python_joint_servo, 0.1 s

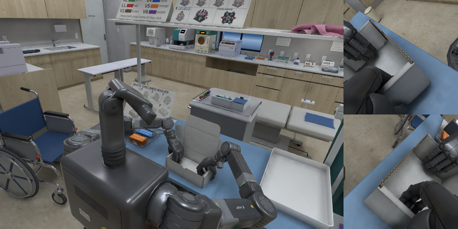R joints 63 31 -60 81 89 -79 -54, 496 -112 25, 1 -10 -100, -8 99 -10, 45, tips 15 25 124, 21 87 125, 4 84 125, -12 80 122, -28 67 110. L joints 78 31 -85 71 110 -72 -70, 507 116 18, 0 8 -100, 24 97 8, 3, tips 16 -43 123, 22 -62 125, 4 -60 124, -12 -57 121, -27 -61 109. Torso joints 306. Base. Camera -287 -373 788, 75 48 -45, 56 -83 4
right.servo_j([1.097, 0.548, -1.053, 1.410, 1.545, -1.385, -0.944])
right.gripper.move(0.045)
right.move_thumb(0.015, 0.025, 0.124)
right.move_index(0.021, 0.087, 0.125)
right.move_middle(0.004, 0.084, 0.125)
right.move_ring(-0.012, 0.080, 0.122)
right.move_little(-0.028, 0.067, 0.110)
left.servo_j([1.356, 0.539, -1.482, 1.233, 1.925, -1.257, -1.226])
left.gripper.move(0.003)
left.move_thumb(0.016, -0.043, 0.123)
left.move_index(0.022, -0.062, 0.125)
left.move_middle(0.004, -0.060, 0.124)
left.move_ring(-0.012, -0.057, 0.121)
left.move_little(-0.027, -0.061, 0.109)
torso.move(0.306)
base.move(0.000, 0.000, 0.000)

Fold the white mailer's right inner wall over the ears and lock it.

right.servo_j([1.045, 0.580, -0.992, 1.396, 1.625, -1.351, -1.019])
right.gripper.move(0.043)
right.move_thumb(0.015, 0.027, 0.124)
right.move_index(0.021, 0.086, 0.125)
right.move_middle(0.004, 0.085, 0.125)
right.move_little(-0.028, 0.068, 0.109)
left.servo_j([1.355, 0.538, -1.484, 1.232, 1.923, -1.257, -1.227])
left.gripper.move(0.000)
left.move_thumb(0.017, -0.075, 0.105)
left.move_index(0.021, -0.046, 0.119)
left.move_middle(0.005, -0.051, 0.121)
left.move_ring(-0.012, -0.055, 0.120)
